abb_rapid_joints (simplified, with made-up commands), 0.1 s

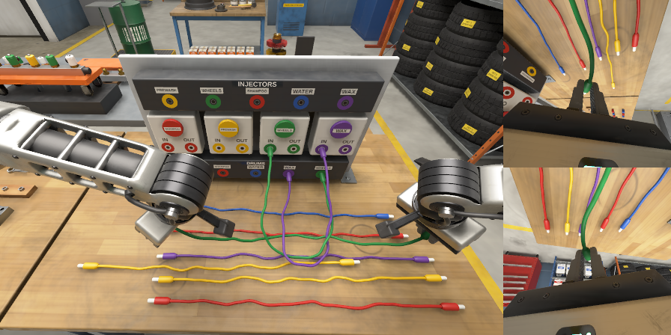R joints 84 70 -109 129 -127 93 -52, 340 -358 136, 13 -46 -88, 90 43 -9, 13. L joints 89 31 -109 127 -115 101 -23, 350 166 160, 26 40 -88, -85 53 -2, 13. Torso joints 479. Base. Head 0 46. Camera 120 0 553, 70 0 -72, 0 -100 0
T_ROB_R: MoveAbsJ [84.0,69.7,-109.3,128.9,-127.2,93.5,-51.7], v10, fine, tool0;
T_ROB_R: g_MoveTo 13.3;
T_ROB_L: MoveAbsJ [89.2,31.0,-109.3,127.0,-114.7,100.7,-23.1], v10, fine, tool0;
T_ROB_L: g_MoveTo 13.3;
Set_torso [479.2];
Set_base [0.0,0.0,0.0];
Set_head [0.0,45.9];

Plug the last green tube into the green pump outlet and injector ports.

T_ROB_R: MoveAbsJ [85.0,64.1,-108.5,133.6,-125.3,97.3,-52.0], v300, fine, tool0;
T_ROB_R: g_MoveTo 0.0;
T_ROB_L: MoveAbsJ [95.0,30.8,-108.4,132.4,-111.5,100.1,-28.6], v300, fine, tool0;
T_ROB_L: g_MoveTo 0.3;
Set_torso [481.6];
